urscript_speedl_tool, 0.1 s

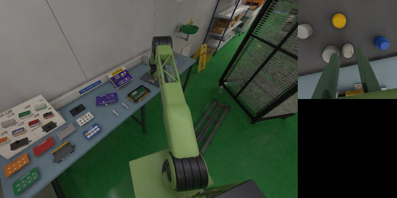R 51 901 1090, 0 100 0, 82 0 -58, 31. Base. Camera 934, 0 75 66, 100 0 0

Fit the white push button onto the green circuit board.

speedl(in_tool([0.001, 0.000, 0.048, 0.00, 0.00, 0.00]), a=5)
rq_move(180)
set_base([0.000, 0.000, 0.00])
